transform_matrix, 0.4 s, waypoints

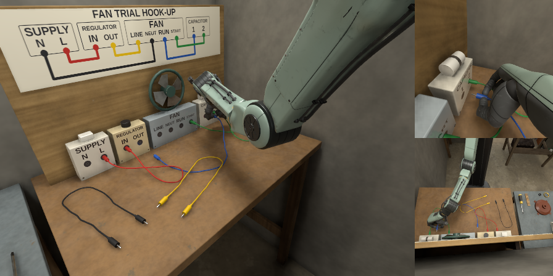R 748 -191 61, 45 3 -90, 6 -100 0, 0, tips 23 41 128, 25 67 131, 8 54 75, -13 52 67. Base. Camera -18 317 465, 75 -46 -48, -54 -84 -4
matrix: 0.894 0.057 0.445 0.748 0.050 -0.998 0.027 -0.191 0.446 -0.002 -0.895 0.061; gripper: 0.000; thumb: 0.023 0.041 0.128; index: 0.025 0.067 0.131; middle: 0.008 0.054 0.075; ring: -0.013 0.052 0.067
base: 0.000 0.000 0.000

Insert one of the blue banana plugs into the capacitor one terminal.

matrix: 0.893 0.066 0.445 0.762 0.058 -0.998 0.031 -0.187 0.446 -0.002 -0.895 0.056; thumb: 0.023 0.046 0.126; index: 0.026 0.062 0.129; middle: 0.008 0.054 0.076
